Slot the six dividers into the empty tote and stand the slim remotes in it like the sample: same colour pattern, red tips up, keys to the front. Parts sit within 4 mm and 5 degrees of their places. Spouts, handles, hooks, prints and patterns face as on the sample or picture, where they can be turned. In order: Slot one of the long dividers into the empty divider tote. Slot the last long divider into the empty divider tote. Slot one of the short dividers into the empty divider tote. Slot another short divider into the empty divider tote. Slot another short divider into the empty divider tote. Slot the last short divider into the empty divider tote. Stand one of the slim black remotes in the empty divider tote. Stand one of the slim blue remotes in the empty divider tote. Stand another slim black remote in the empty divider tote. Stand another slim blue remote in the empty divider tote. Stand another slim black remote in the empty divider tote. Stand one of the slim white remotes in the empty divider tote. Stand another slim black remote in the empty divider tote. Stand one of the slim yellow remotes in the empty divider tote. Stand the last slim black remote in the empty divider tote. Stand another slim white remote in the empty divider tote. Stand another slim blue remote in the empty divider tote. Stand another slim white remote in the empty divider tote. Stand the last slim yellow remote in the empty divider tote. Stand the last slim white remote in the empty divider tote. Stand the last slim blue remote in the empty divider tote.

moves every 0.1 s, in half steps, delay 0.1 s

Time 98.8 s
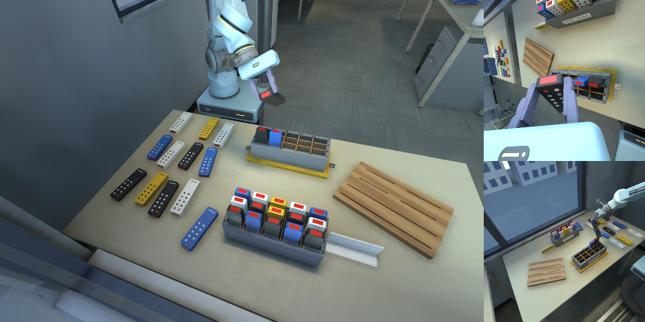C549 R511584381533571438412547508039e481512484

R538492513463508514500
R535490510463510516500
R538490510463514519500
R535492513466518522500
R534496515470522526500
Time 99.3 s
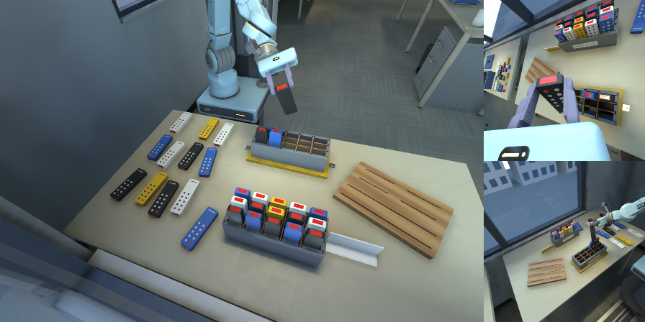C549 R521582385516549414406535502039e482511489

R530496513473526529500
R530496510477528531500e554516481
R531496512480530531500
R527496507484528527500
R524498505487526524500
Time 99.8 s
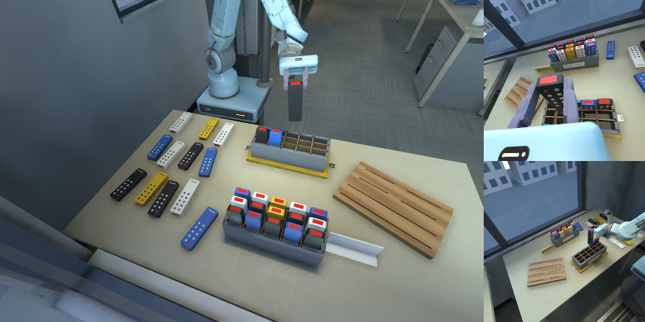C549 R529581388483529406403510521039e496515486

R513512499491518517500
R507532493494510511500
R497552486496506504500
R495568483
R493568484
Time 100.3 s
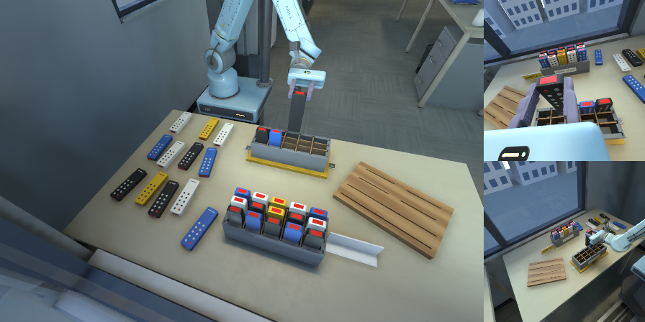C549 R532589386468520407405501533039e510522480

R495558486
R497536491
R499518496
R499506499
hold
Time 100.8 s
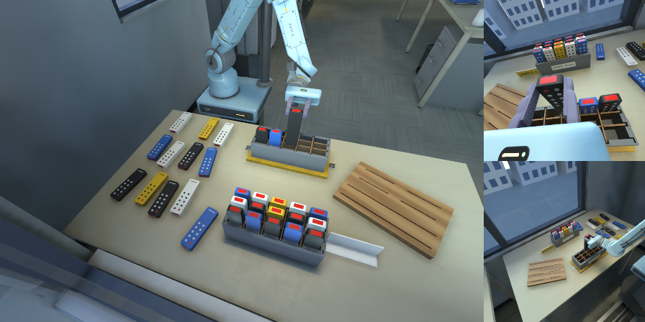C549 R531600384468520407405501532039e516527473

hold
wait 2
R501500501501500501500
R500502503503500503500
R499506501503500506500
R500514500503500506500
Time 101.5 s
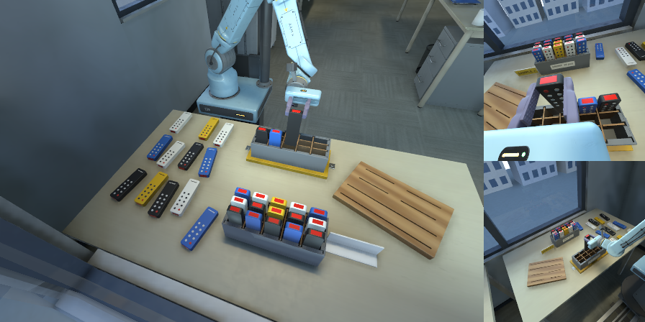C549 R531600384468521408405499532039e516527473

R500526500
R500538500
R500550500
R500556500
R500558500
